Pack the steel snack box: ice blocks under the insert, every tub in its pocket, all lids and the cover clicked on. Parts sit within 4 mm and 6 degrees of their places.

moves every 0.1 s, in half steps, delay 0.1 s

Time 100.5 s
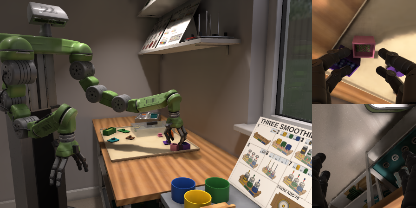C509 R408608481500600500546500589126t518426647i518574647m482574647r482426647e346567521 L525605576508599515417498555047t518531646i518469646m482469646r482531646e448551591

hold
L496502501t500501500r500502500
Lm500499500
hold
hold
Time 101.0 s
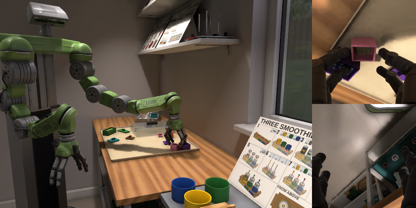C509 R408608481500600500546500589126t518426647i518574647m482574647r482426647e346567521 L525607576508599515417499555048t519532646i518468647m482468647r482532647e447553592

L498498501500498500500
Lt500495500i500505500m500505500r500495500
hold
Lt500495500i500505500m500505500r500495500
Lt500495500i500505500m500505500r500495500
Lt500495500i500505500m500505500r500495500
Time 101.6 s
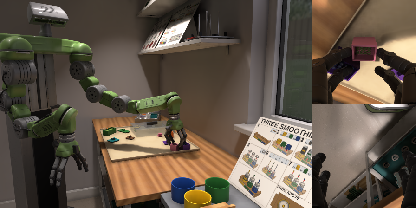C509 R408608481500600500546500589126t518426647i518574647m482574647r482426647e346567521 L525607576508599515416498554039t519527646i518472647m482472647r482528647e447552592

Lt500497499i500505499m500505499r500496499
Lt500493498i500513496m500511497r500490497
Lt500488496i500520493m500517494r500484494
Lt500486496i500521493m500516494r500485495
L498496501t500484495i500522493m500512495r500488496
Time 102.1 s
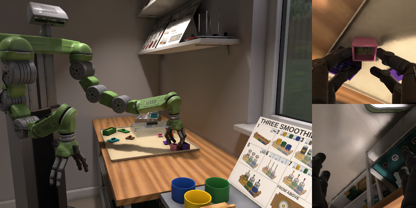C509 R408608481500600500546500589126t518426647i518574647m482574647r482426647e346567521 L525607576508599515416498554035t519526647i518475646m482484644r482517644e447552592

L498480501t500483495m500506498
L498454501t500485495i500520494m500501500r500499500
L495432509t500488496i500517495m500498501r500502501
L488420527500498500500t500491498i500514497m500494503r500506503
L477432556500496500500t500493498i500511497m500492503r500508503
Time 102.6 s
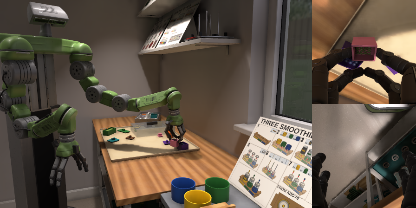C509 R408608481500600500546500589126t518426647i518574647m482574647r482426647e346567521 L525599577508599515416499555034t519525646i518474646m482493641r482508641e447550592

L468456583500494500500i500510498m500493503r500507503
L463476602501492502500t500494499i500509498m500494502r500506502
L462484608501490502500t500493498i500511497m500498500r500502500
L461488606501490502500t500491498i500513497m500502499r500498499
L461490606502492503500
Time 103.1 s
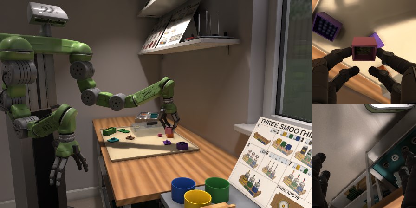C509 R408608481500600500546500589126t518426647i518574647m482574647r482426647e346567521 L517587598509599515413500550036t519526647i518474647m482484645r482517645e440551602

L461488606502492503500t500489497i500516496m500505499r500495499
Re502502499 L461488606501490502500i500515496e469492542
L459488607501490502500t500491497i500514496m500501500r500499500
L459488607501492502500t500493498i500511497m500497501r500503501
L461488606501492502500t500494499i500509498m500494502r500506502
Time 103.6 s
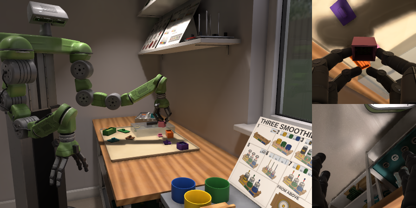C509 R408608481500600500546500589126t518426647i518574647m482574647r482426647e346568521 L506584629507599516409499542035t519525647i518474647m482489643r482512643e430551616

L462488605501490502500t500495499i500507499m500493502r500507502
L459488605501490502500
L459486605501492502500
L459488605501492502500t500494498i500509497m500501499r500499499
L461490603503492500500t500492498i500512497m500504499r500496499
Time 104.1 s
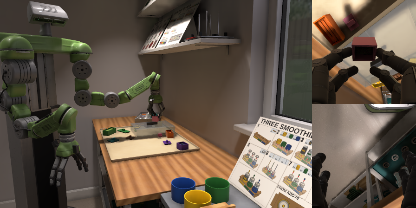C509 R408608481500600500546500589126t518426647i518574647m482574647r482426647e346567521 L497581654505599516407499535036t519526647i518474647m482482645r482519646e426550624

L461494603503492500500t500491497i500513496m500505498r500495498
L459498605500490500500t500488496i500516495m500507497r500493497
L461502606500490500500m500505498r500495498
L461506603503492500500t500490497i500515496m500502500r500498500
L461508603503492500500i500514496m500499501
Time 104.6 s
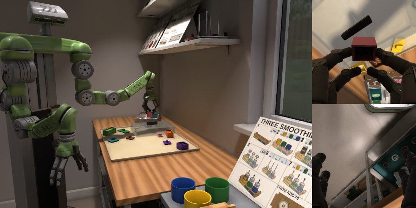C509 R408608481500600500546500589126t518426647i518574647m482574647r482426647e346568521 L487581683503599516404499528035t519525647i518474647m482489642r482512643e424549636

L461510603502492499500t500491498i500513496m500498501r500502501
L460510602502492499500t500493498i500512497m500497501r500503501
L460512602502492499500t500494498i500510497m500496501r500504501
L461512603502492499500m500496501r500504501
L461510603503492500500m500498501
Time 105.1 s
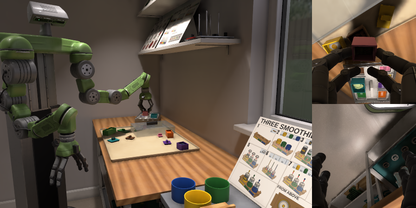C509 R408608481500600500546500589126t518426647i518574647m482574647r482426647e346568521 L476584711502599516402499521035t519526647i518474647m482486644r482515644e424549650

L461510603503492500500t500490497i500514496m500503499r500497499
L460510602502492499500t500486496i500520494m500509497r500491497
L464510594502492499500t500484495i500522493m500511496r500489496
L471508578503492498500i500521493m500508497
L481504550t500488497i500518495m500501500r500499500
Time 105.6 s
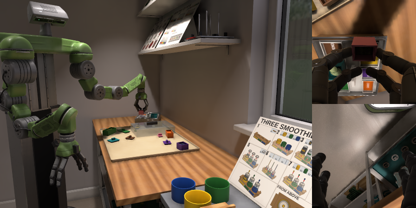C509 R408608481500600500546500589126t518426647i518574647m482574647r482426647e346568521 L466588740500599516401498512034t519525646i518475647m482493642r482508642e424542669

L490498520t500491497i500514496m500494502r500506502
Lt500493498i500511497m500492503r500508503
L500498497t500494499i500509498m500491503r500509503
Lt500494499i500507498m500493502r500507502
Lt500492498i500511497m500499500r500501500
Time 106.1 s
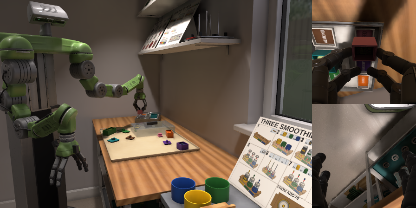C509 R408608481500600500546500589126t518426647i518574647m482574647r482426647e346568521 L464588745501599517401499511035t519526647i518474647m482486644r482514644e423541670

Lt500490497i500513497m500503499r500497499
Lt500489497i500515496m500506498r500494498
L498498497t500489497i500516496
Li500515496
L498498497t500491497i500513496m500499500r500501500
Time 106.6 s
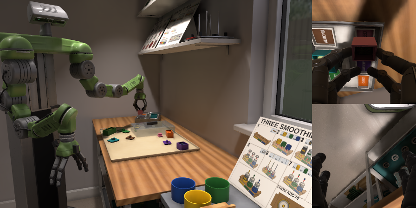C509 R408608481500600500546500589126t518426647i518574647m482574647r482426647e346568521 L464588745501598517401499511035t519525647i518474647m482488643r482513643e423541670

Lt500493498i500511497m500496501r500504501
Lt500494498i500509498m500494502r500506502
L499498498501500502500m500496502r500504502
L499500496506500505500t500491498i500513497m500501500r500499500
L498506491512500509500t500488497i500517495m500507498r500493498
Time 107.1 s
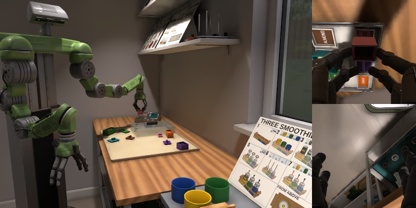C509 R408608481500600500546500589126t518426647i518574647m482574647r482426647e346568521 L464589745500598518401498511036t519526647i518474647m482484645r482517645e423542670

L500510490516498511500t500487496m500507497
L500516490514498512500t500489496i500516495m500504498r500496498
L501520494512500509500t500491498i500513497m500498501r500502501
L497524502506500505500t500494498i500510497m500494502r500506502
L495520504502500503500t500495499i500509498m500493503r500507503
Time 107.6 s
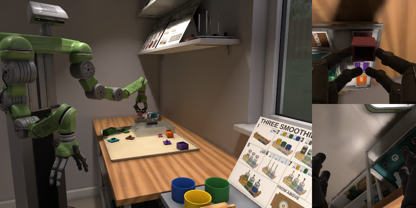C509 R408608481500600500546500589126t518426647i518574647m482574647r482426647e346568521 L464592743492595529401488510035t519525646i518474647m482490642r482511643e425547664

L495514504t500495499i500507498m500493502r500507502
L496516501t500493499i500509498m500498501r500502501
L499516498502500499500t500491498i500512497m500502499r500498499
L502508496t500490497i500513496m500505498r500495498
L504502492499500498500t500492498i500512497m500503499r500497499
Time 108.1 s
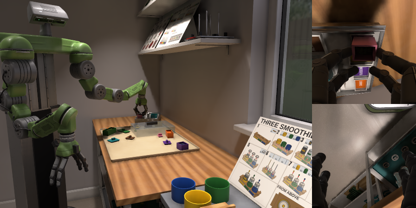C509 R408608481500600500546500589126t518426647i518574647m482574647r482426647e346568521 L464598744490595530401487510035t519525647i518474647m482483645r482517645e425549664

L499504498487500493500t500493498i500510497m500499500r500501500
L492508509476500486500t500494498i500509498m500497501r500503501
L490508510480498487500t500495498i500508498m500496501r500504501
L494504505491498492500
L497500500498500497500t500492498i500512497m500501500r500499500
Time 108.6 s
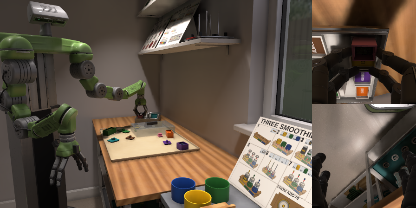C509 R408608481500600500546500589126t518426647i518574647m482574647r482426647e346568521 L464600745497598519401495510036t519526647i518474647m482484644r482517645e424546669

Lt500488497i500517496m500507498r500493498
L499498498t500484495i500522493m500513495r500487495
Lt500485495m500510496r500489496
Lt500490497i500515496m500503499r500497499
L497500500t500497499i500505499m500496502r500504502
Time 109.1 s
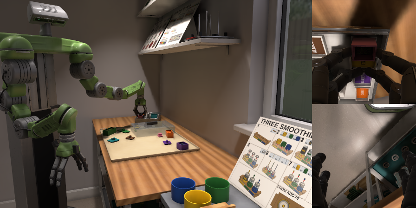C509 R408608481500600500546500589126t518426647i518574647m482574647r482426647e346568521 L464600745498598518401496510034t519525647i518474647m482493641r482508641e423546669

Lt500501500i500499500m500493502r500507502
L497500500t500501500i500499500m500493502r500507502
L499500498t500502500i500498500m500494501r500506501
Lt500502500i500498500m500496501r500505501
L499494498t500505500i500495500m500492501r500508501
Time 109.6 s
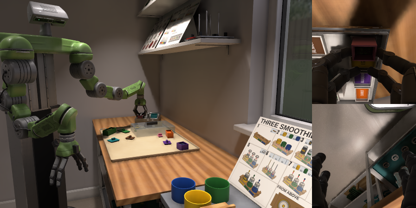C509 R408608481500600500546500589126t518426647i518574647m482574647r482426647e346568521 L464601745498598517401496510039t519527647i518472647m482486643r482515644e423546669

L499472496t500504500i500497500m500488502r500511502
L503452488t500501500i500499499m500489502r500511502
L518452458497496500500m500492502
L535464428i500501500m500495501r500504501
L544480410496494501500i500501500
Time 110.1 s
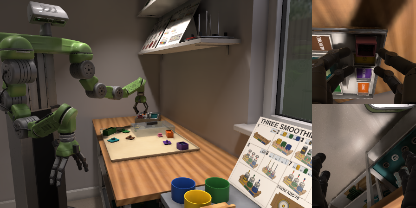C509 R408608481500600500546500589126t518426647i518574647m482574647r482426647e346568521 L466593741498599517400497509045t519530647i518469647m482473646r482527646e424545667

L546490406494494499500r500502500
L546494406494494499500r500501500
L546494406493494500500
L546494406493492500500
L546494406494492499500
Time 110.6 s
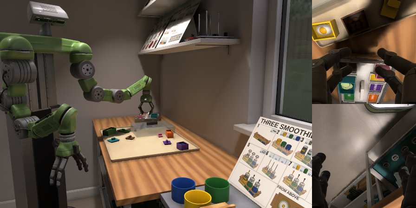C509 R408608481500600500546500589126t518426647i518574647m482574647r482426647e346568521 L479590717498599513400497504044t519530647i518470647m482471646r482529646e428549655

L547494403494494499500
L545494405494494499500
L546492406494494499500
L546492406494494499500
L546494406494494499500
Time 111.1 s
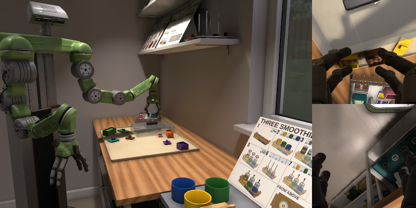C509 R408608481500600500546500589126t518426647i518574647m482574647r482426647e346568521 L492589691498600509400498498044t519530647i518470647m482471646r482529646e432550644

L545496407494494499500
L545498407493494498500
L545502407493494498500
L545504407494494499500
L546506406494494499500
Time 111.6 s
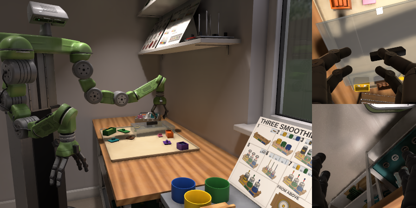C509 R408608481500600500546500589126t518426647i518574647m482574647r482426647e346567521 L506589664498600504400498492044t519530647i518470647m482471646r482529646e440550633

L545506407495496496500
L543506411495496496500
L537504423496494498500
L528502441
L513500467498498497500
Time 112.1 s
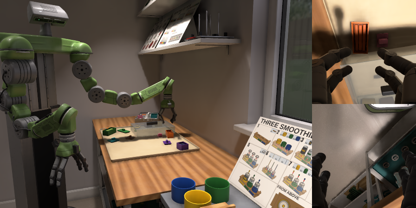C509 R408608481500600500546500589126t518426647i518574647m482574647r482426647e346567521 L517591643498600501401499487044t519530647i518470647m482471646r482529646e446551626

L501498489
hold
hold
hold
hold
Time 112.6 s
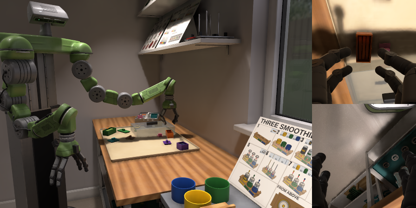C509 R408608481500600500546500589126t518426647i518574647m482574647r482426647e346567521 L519591639500600500401500486044t519530647i518470647m482471646r482529646e447552624

L497516500t500502500i500498500m500497500r500503500
L497538500
L496554501r500502500
L498554501
L497546500500502500500
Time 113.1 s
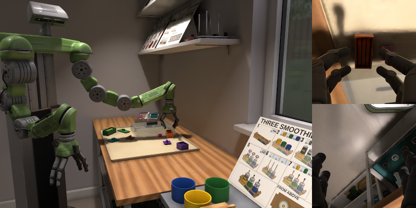C509 R408608481500600500546500589126t518426647i518574647m482574647r482426647e346567521 L519600639499600500401499486047t519532647i518469647m482468646r482532646e446555624

L497530500
L497520500
L497512500
L497506500
hold
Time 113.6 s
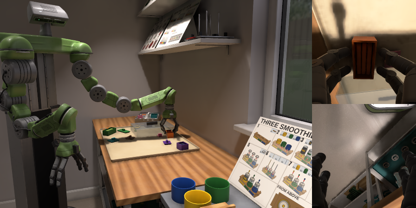C509 R408608481500600500546500589126t518426647i518574647m482574647r482426647e346567521 L519607639499600500401499487047t519532647i518468647m482468646r482532646e445559624

hold
hold
Lt500495500i500505500m500504500r500495500
hold
Lt500495500i500505500m500504500
Lt500495500i500505500m500504500r500495500
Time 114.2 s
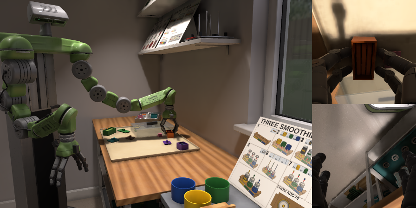C509 R408608481500600500546500589126t518426647i518574647m482574647r482426647e346567521 L519608639499600500401499487040t519528647i518472647m482471646r482528646e445559624

Lm500504500
Lt500500499i500500499m500504500r500500501
Lt500495499i500507498m500506499r500495499
Lt500490497i500514496m500512497r500488496
Lt500486496i500518495m500516495r500482494
hold
Lt500488496r500484495
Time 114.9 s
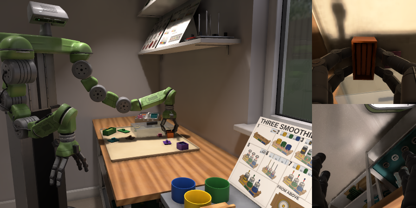C509 R408608481500600500546500589126t518426647i518574647m482574647r482426647e346567521 L519608639499600500401499487035t519525647i518474646m482474646r482525646e445559624

L499496498
L499482498
L497458500
L495432504
L495412509
